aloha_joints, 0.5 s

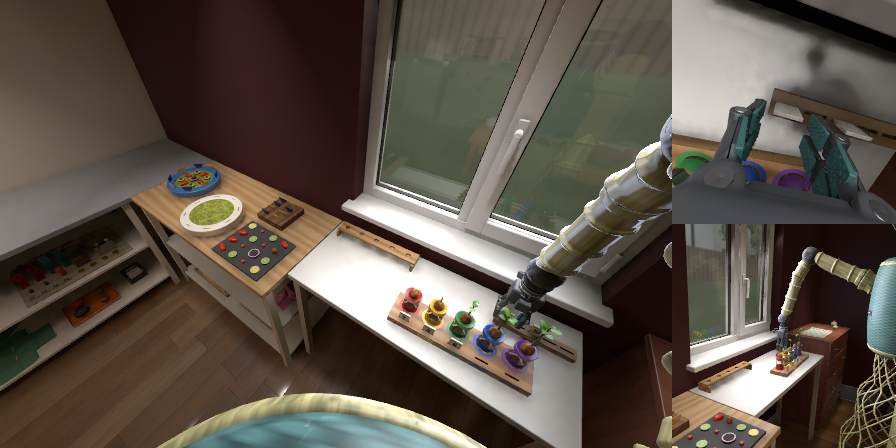R joints 117 16 -10 99 4 -15 0, 693 -442 869, 1 -1 -100, -39 -92 1, 56. Torso joints 813. Base. Camera 132 18 1668, 73 17 -67, 23 -97 0
[2.035, 0.282, -0.168, 1.729, 0.070, -0.269, 0.009, 0.50, 0.813, 0.000, 0.000, 0.000]

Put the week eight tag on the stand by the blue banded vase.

[2.004, 0.288, -0.158, 1.713, 0.071, -0.254, 0.007, 0.50, 0.813, 0.000, 0.000, 0.000]
